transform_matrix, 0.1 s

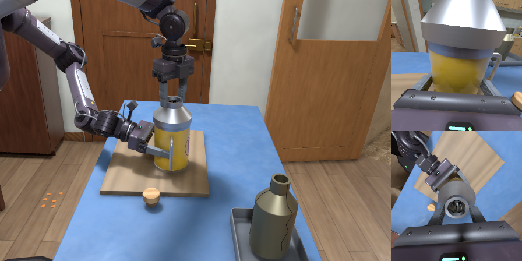R 574 -7 231, 0 0 -100, 84 55 0, 55. L 574 -7 84, 92 -34 -21, -34 -94 0, 102. Base. Camera 450 -925 613, 18 87 -46, 98 -18 5
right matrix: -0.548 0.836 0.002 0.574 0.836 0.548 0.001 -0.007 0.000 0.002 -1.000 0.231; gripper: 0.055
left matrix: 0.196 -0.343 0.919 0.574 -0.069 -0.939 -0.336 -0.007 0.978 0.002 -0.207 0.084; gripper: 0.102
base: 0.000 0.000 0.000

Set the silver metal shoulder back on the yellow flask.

right matrix: -0.331 0.944 0.001 0.574 0.944 0.331 -0.001 -0.008 -0.001 0.001 -1.000 0.229; gripper: 0.045
left matrix: 0.197 -0.344 0.918 0.574 -0.069 -0.939 -0.337 -0.008 0.978 0.003 -0.209 0.084; gripper: 0.092
